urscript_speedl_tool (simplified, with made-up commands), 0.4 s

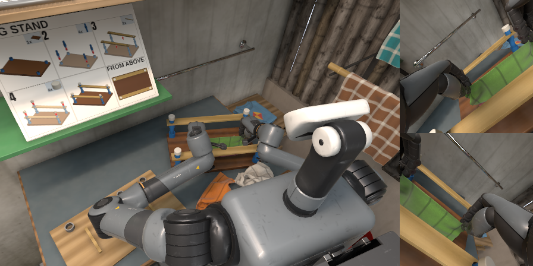R 235 793 788, -8 95 30, -26 -31 92, 0, tips 15 39 122, 24 49 124, 6 49 124, -13 48 121. L 45 795 747, -2 95 31, 7 31 -95, 0, tips 17 -47 122, 25 -59 124, 6 -55 125, -13 -51 121. Base. Camera 1730, 5 71 70, 100 -7 0

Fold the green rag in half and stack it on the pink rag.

right: speedl(in_tool([-0.004, 0.060, -0.041, 0.06, 0.02, 0.00]), a=5)
right: rq_move(255)
right: set_thumb([0.000, 0.000, 0.000])
right: set_index([0.000, 0.000, 0.000])
right: set_middle([0.000, 0.000, 0.000])
right: set_ring([0.000, 0.000, 0.000])
left: speedl(in_tool([-0.006, -0.060, -0.039, -0.08, -0.01, -0.02]), a=5)
left: rq_move(254)
left: set_thumb([0.000, 0.000, 0.000])
left: set_index([0.000, 0.000, 0.000])
left: set_middle([0.000, 0.000, 0.000])
left: set_ring([0.000, 0.000, 0.000])
set_base([0.000, 0.000, 0.000])
